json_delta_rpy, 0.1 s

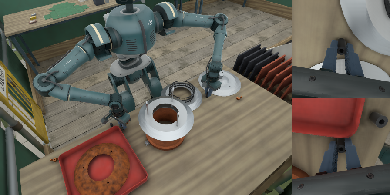R 322 -280 30, 0 0 -100, -94 -34 0, 15. L 420 279 30, 1 0 -100, -100 -1 -1, 15. Base. Camera 871 -412 829, -60 33 -73, 54 84 -7

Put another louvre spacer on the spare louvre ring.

{"right": {"position": {"x": 0.0, "y": 0.0, "z": 4.0}, "grip": 0.00}, "left": {"grip": 0.00}}
